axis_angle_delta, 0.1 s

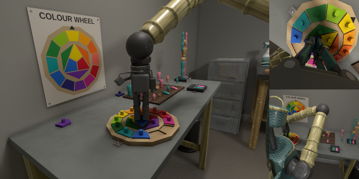R 477 269 61, 0 0 -100, 78 -63 1, 8. Base. Camera 62 570 297, 80 -53 -27, -56 -83 -4

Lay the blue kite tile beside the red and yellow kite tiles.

position: 0.0 0.1 -0.5; gripper: 0.0
base: 0.0 0.0 0.0
